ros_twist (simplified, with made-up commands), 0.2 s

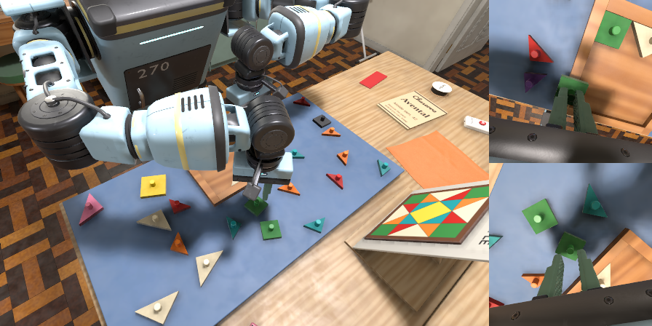R 564 -29 81, 0 0 -100, -64 -77 0, 22. L 372 86 92, 0 1 -100, 8 -100 -1, 10. Base. Camera 786 -258 578, -48 40 -78, 60 80 4

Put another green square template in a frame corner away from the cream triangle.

right_twist: {linear: {x: 0.000, y: 0.000, z: 0.000}, angular: {x: 0.00, y: 0.00, z: 0.00}}
right_gripper: {position: 0.022}
left_twist: {linear: {x: -0.087, y: -0.106, z: -0.011}, angular: {x: -0.04, y: -0.02, z: 0.05}}
left_gripper: {position: 0.000}
cmd_vel: {linear: {x: 0.000, y: 0.000}, angular: {z: 0.00}}
